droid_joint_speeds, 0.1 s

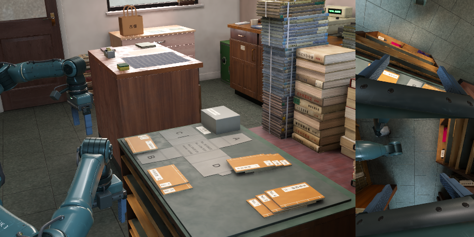R joints 79 75 -65 129 -78 99 -36, 326 -277 139, -4 10 -99, 100 3 -4, 110. L joints 117 38 -99 94 112 -97 56, 462 168 238, 0 0 -100, 0 100 0, 110. Torso joints 252. Base. Camera 41 -1132 726, 50 80 -34, 84 -54 -5

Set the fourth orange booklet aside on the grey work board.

[0.10, -0.35, -0.17, 0.03, -0.20, 0.04, 1.00, 0.00, -0.01, 0.00, -0.01, 0.01, -0.01, 0.01, 0.01, 0.00, 0.007, 0.000, 0.000, 0.00]
